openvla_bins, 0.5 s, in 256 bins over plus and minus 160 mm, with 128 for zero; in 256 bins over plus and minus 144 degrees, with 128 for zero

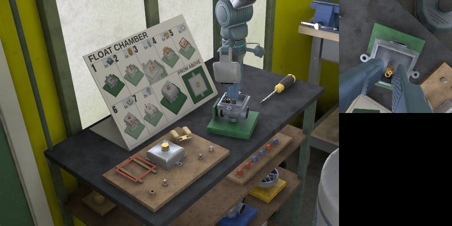R 187 -58 1269, 7 85 52, -35 51 -79, 21. Base. Camera 745, -7 -85 -52

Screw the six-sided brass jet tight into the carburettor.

135 127 129 124 81 99 58 128 128 128
